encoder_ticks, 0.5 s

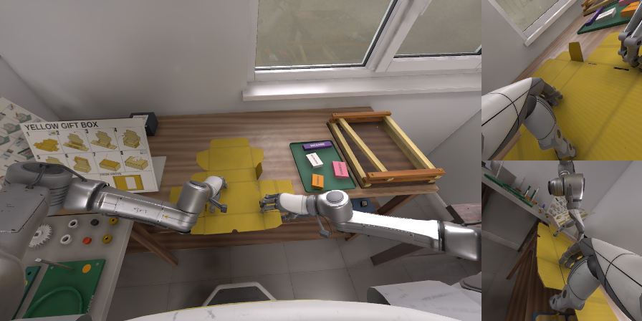R joints 17 61 -69 105 -41 10 78, 417 -154 6, 13 34 -93, 35 86 37, 69, tips 12 8 134, 25 93 135, 6 93 135, -11 94 131. L joints 54 41 -102 116 4 -65 97, 495 52 16, 1 0 -100, -94 35 -1, 92, tips 10 5 133, 25 -110 136, 6 -97 133, -11 -105 131. Torso joints 808. Base. Camera 126 -7 701, 63 -5 -78, -8 -100 0
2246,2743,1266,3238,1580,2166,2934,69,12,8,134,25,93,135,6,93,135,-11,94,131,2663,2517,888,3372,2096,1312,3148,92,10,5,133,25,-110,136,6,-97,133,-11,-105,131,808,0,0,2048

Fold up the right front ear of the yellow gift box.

2303,2757,1208,3280,1573,2116,2978,69,11,9,134,25,93,135,6,94,135,-11,94,131,2648,2514,885,3353,2076,1328,3154,89,10,-1,134,25,-110,136,7,-103,136,-11,-105,131,807,0,0,2048
